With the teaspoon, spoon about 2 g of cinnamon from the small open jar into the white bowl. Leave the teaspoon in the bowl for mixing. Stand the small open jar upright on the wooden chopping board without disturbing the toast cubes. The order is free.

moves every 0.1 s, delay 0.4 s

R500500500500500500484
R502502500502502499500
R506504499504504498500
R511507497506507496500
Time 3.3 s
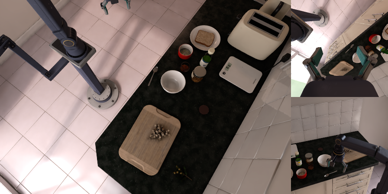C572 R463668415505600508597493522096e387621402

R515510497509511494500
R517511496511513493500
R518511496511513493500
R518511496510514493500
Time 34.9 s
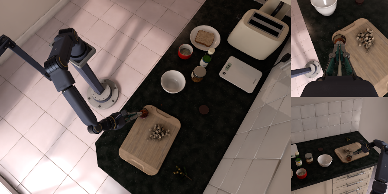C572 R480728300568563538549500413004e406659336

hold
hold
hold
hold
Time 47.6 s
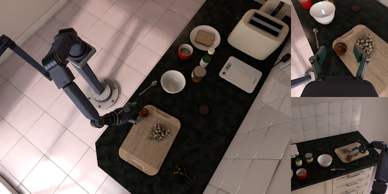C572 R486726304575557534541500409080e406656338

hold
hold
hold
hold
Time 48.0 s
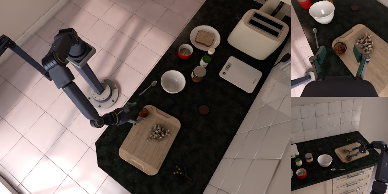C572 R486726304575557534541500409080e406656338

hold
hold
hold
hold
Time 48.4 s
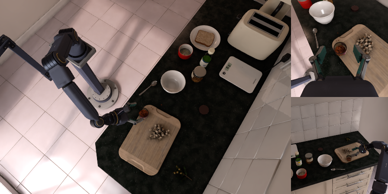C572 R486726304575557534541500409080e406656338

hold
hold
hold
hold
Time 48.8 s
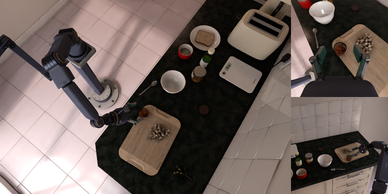C572 R486726304575557534541500409080e406656338

hold
hold
R503505501
R505512502
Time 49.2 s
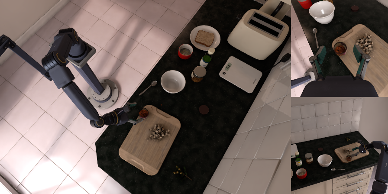C572 R486726304575557534541500409080e406656338

R508519504
R510524504
R510525505
R509523504
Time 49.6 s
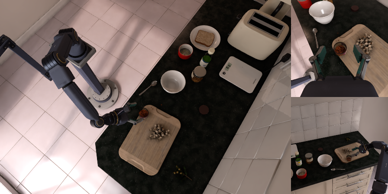C572 R486727305575557534541500409080e406656338

R509519504
R508515504
R505511503
R503508501
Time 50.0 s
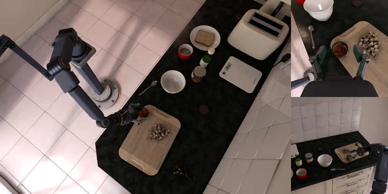C572 R490738307575557534541500409080e409663334

R502504501
hold
hold
hold
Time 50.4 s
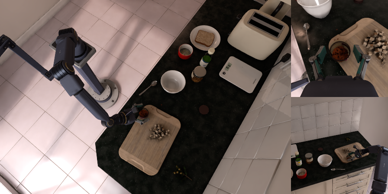C572 R493744308575557534541500409080e411666333

hold
hold
hold
R500500499500500500465
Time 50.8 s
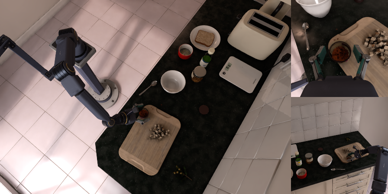C572 R494745308575557534541500409080e411667333

hold
hold
hold
hold
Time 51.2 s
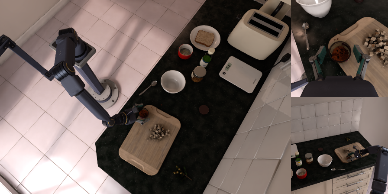C572 R494745308575557534541500409080e411667333

hold
hold
hold
hold
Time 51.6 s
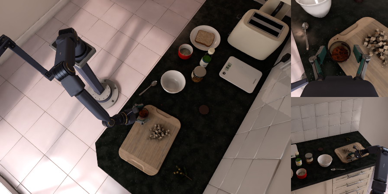C572 R494745308575557534541500409075e412667333

hold
hold
hold
hold
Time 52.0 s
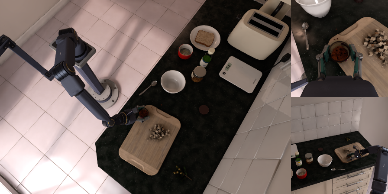C572 R494745308575557534541500409056e412667333

R500497501
R501493501
R505492502
R510493504
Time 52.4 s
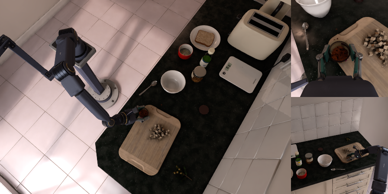C572 R494745308575557534541500409056e411667333

R514496505
R515500506
R510505504
R505508502
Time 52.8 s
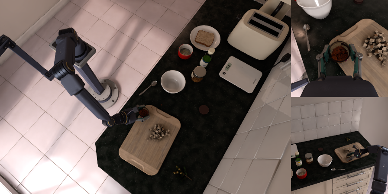C572 R495742309575557534541500409056e413665334

R502507501
R501504500500500500524
R500502500
hold
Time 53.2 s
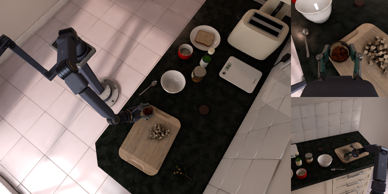C572 R500743311575557534541500409056e415666334

hold
hold
hold
hold
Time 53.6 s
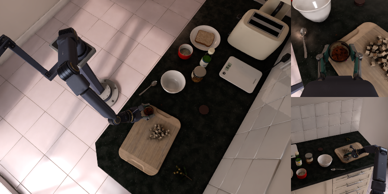C572 R501745311575557534541500409057e416668334

hold
hold
hold
hold
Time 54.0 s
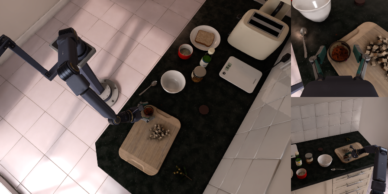C572 R501745311575557534541500409080e416668334

hold
hold
hold
hold
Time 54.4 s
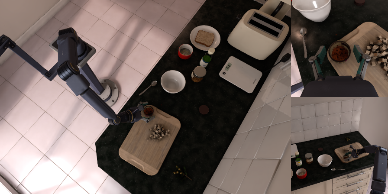C572 R501745311575557534541500409080e416668334

hold
hold
hold
hold
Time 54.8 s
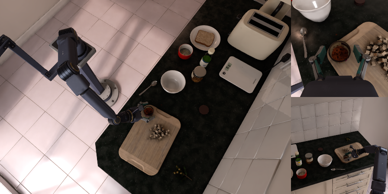C572 R501745311575557534541500409080e416668334

hold
hold
hold
hold
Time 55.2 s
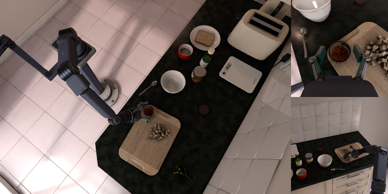C572 R501745311575557534541500409080e416668334

hold
hold
hold
R497493498
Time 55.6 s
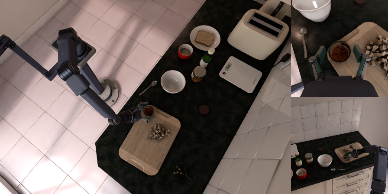C572 R501745311575557534541500409080e416668334

R494485497
R490477498
R489471501500499500460
R490471512500496500460
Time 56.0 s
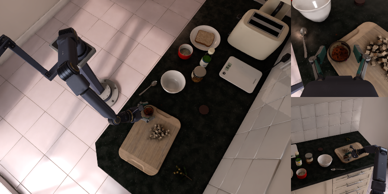C572 R501745311575557534541500409080e416668334

R491474525500494500460
R492481536500492500500
R493490542501490500500e493483511
R494503544501490500461e495491506
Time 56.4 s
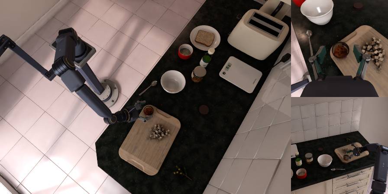C572 R496734311574557534542500409080e412658338

R494514543500490500500
R495518536500492500500
R496517527500494500500
R497512518501496500500
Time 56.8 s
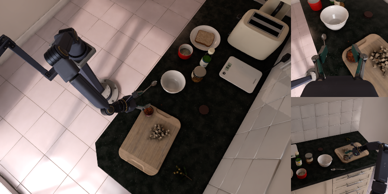C572 R493727327570557543553500415063e409650343

R498506509
R499502503500499501500
hold
hold
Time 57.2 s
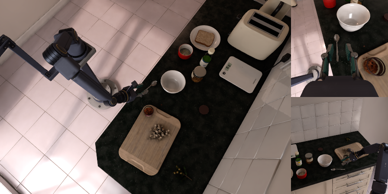C572 R491734340565557550561499421036e409650343

hold
hold
hold
hold
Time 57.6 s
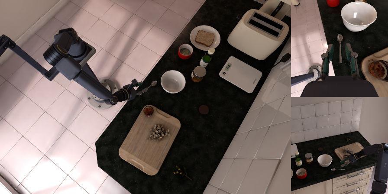C572 R491735343564558551563500422036e410651343

hold
hold
R501506500500500500488
R502512501
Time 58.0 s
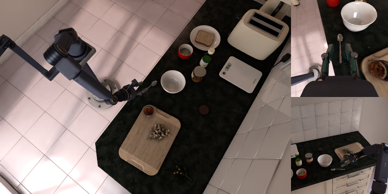C572 R491735343564558551563500422036e410651343

R503519503
R504523503
R504523503
R503521502
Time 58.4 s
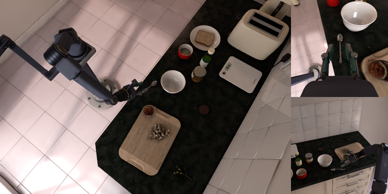C572 R491736343564558551563500422036e410651342

R501517502
R500513501
R500509500
R501506499
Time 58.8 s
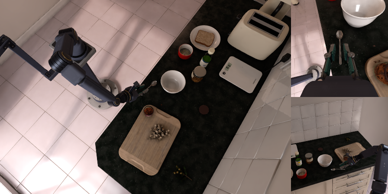C572 R493747344564557551563500422024e413659337

R500503500
R500502500500500500500
hold
hold
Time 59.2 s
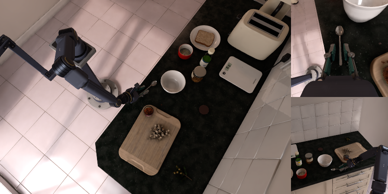C572 R493752344564557551563500422024e413662336

R500501500
R500500500500500500490
R500500500500500500490
R500500500500500500490
hold
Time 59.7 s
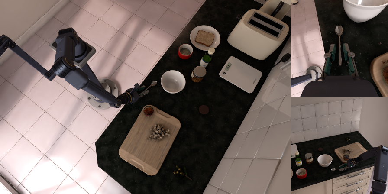C572 R493752344564557552563500422024e413662336

R500500501500500500479
hold
hold
hold
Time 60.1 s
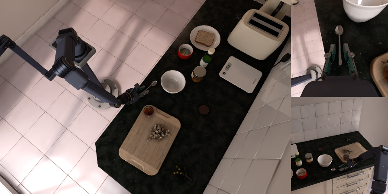C572 R493752344564557552563500422018e413662336

hold
hold
hold
hold
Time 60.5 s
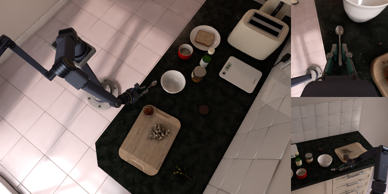C572 R493752345564557552563500422014e413662336

hold
hold
R500498500
R500492500
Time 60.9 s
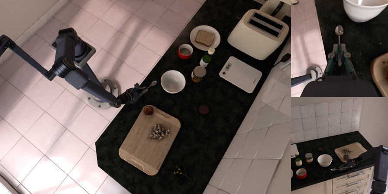C572 R493752345564557552563500422007e413662336

R500484499500500501500
R500475497498500502500
R501470496497499503500
R501471492494499506500
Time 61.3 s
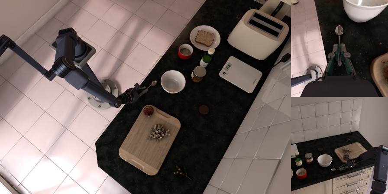C572 R493751345564557552563500422006e413661336

R502474487492500510500
R502476485490500512500
R502477484489499512500
R502478484489499512500
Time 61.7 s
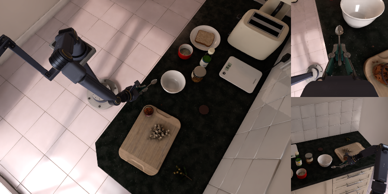C572 R493742344562560550563500422006e413654341

R502479483489499513500
R503480483489499513500
R502482483488499513500
R502483483488500513500
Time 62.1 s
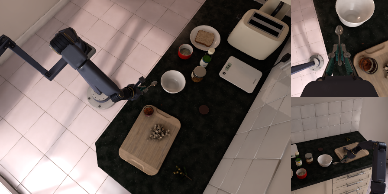C572 R494729336548578539564499423006e419643355

R502485484489500512500
R502487484489499512500
R502489483489499513500
R502491483489499513500
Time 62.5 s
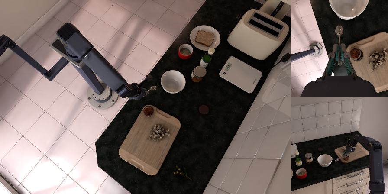C572 R495722330533591527565499424006e425641360

R502493483488499513500
R502494483488499513500
R502494483489499513500
R501495483489500512500
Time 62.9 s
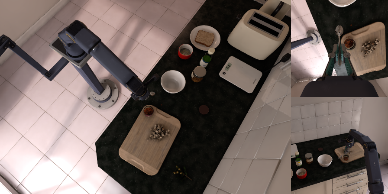C572 R495715322514598511566499425006e432644364

R501495484489500512500
R502496487490499511500
R502497490492499508500
R501498493495500505500
